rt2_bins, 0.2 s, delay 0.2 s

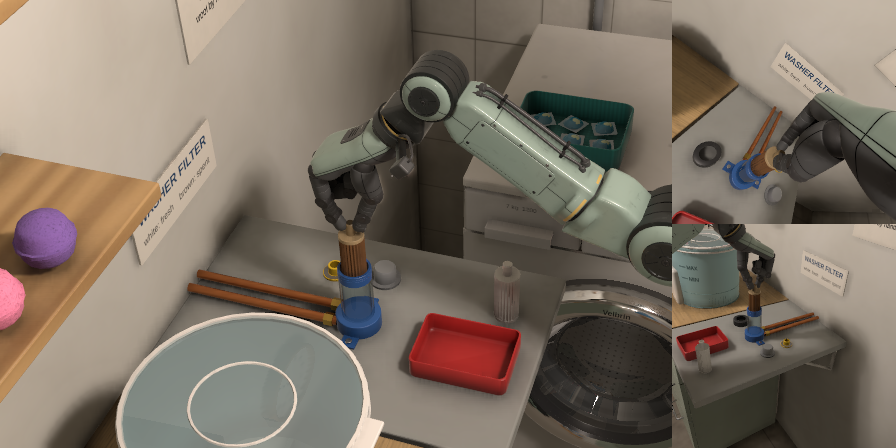R 683 -13 202, 0 0 -100, 100 0 0, 0, tips 18 42 148, 22 67 150, 8 54 76, -13 52 67. Base. Camera 191 1058 1198, 33 -69 -65, -93 -37 -8

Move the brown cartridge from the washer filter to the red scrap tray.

0 97 133 132 128 128 128 255 129 128 128 128 128 128 128 128 128 128 128 128 128 128 128
